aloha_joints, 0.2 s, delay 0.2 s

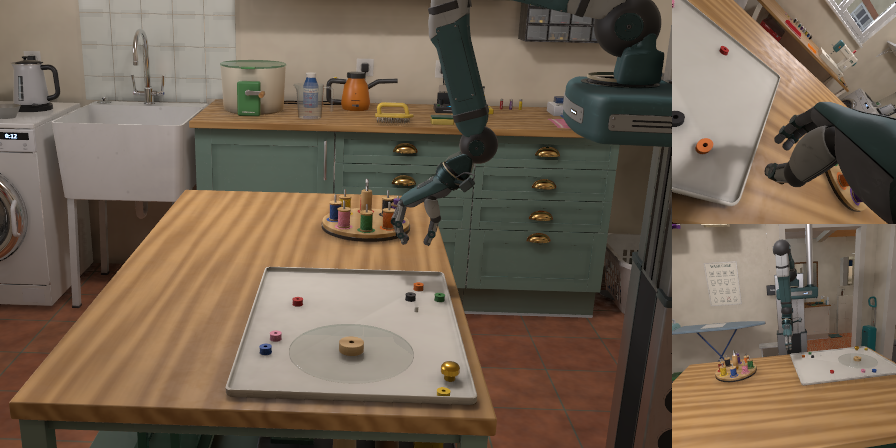R joints 9 65 132 -55 -1, 423 -43 945, 0 -1 -100, 99 -15 0, 32, tips 15 23 124, 24 70 126, 6 70 125. Torso joints 911. Base. Camera 399 1516 1469, 12 -94 -31, -99 -13 2
[0.159, 1.141, 2.312, -0.962, -0.014, 0.33, 0.015, 0.023, 0.124, 0.024, 0.070, 0.126, 0.006, 0.070, 0.125, 0.911, 0.000, 0.000, 0.000]

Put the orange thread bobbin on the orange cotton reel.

[-0.064, 1.263, 2.255, -1.024, 0.001, 0.33, 0.015, 0.024, 0.124, 0.024, 0.070, 0.126, 0.006, 0.070, 0.125, 0.911, 0.000, 0.000, 0.000]
